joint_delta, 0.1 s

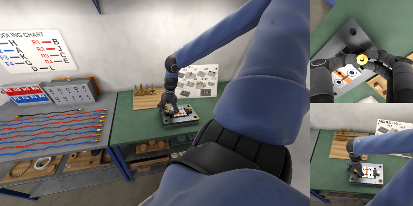R joints -11 123 -9 138 -53 7 130, 438 -501 65, -1 1 -100, 98 20 0, 14, tips 0 -20 158, 15 17 160, -15 14 159. Torso joints 665. Base. Head -44 40. Camera 116 -67 610, 55 -52 -65, -69 -72 0

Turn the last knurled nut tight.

R503497502504496494739486t500501500i500499500m500499500 B500500500 E500500
